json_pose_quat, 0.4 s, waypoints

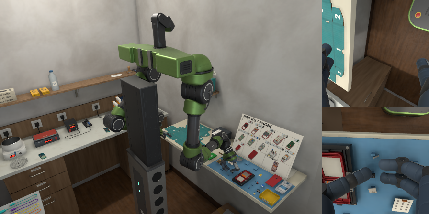R 372 -220 933, 0 -6 -100, -15 99 -6, 10, tips 0 -14 129, 12 13 131, -12 13 131. L 159 232 1010, 45 6 -89, -88 -13 -45, 126, tips 0 75 145, 12 -74 147, -12 -74 147. Base. Camera -584 -946 1931, 49 77 -41, 83 -55 -6
{"right": {"position": [0.372, -0.220, 0.933], "rotation": [0.001, 0.077, -0.997, 0.029], "gripper": 0.010, "thumb": [0.000, -0.014, 0.129], "index": [0.012, 0.013, 0.131], "middle": [-0.012, 0.013, 0.131]}, "left": {"position": [0.159, 0.232, 1.010], "rotation": [0.176, -0.735, 0.637, -0.152], "gripper": 0.126, "thumb": [0.000, 0.075, 0.145], "index": [0.012, -0.074, 0.147], "middle": [-0.012, -0.074, 0.147]}, "base": [0.000, 0.000, 0.000]}

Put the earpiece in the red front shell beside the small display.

{"right": {"position": [0.368, -0.217, 0.925], "rotation": [0.048, 0.122, -0.991, 0.034], "thumb": [0.000, -0.014, 0.130]}, "left": {"rotation": [0.176, -0.735, 0.638, -0.151]}}
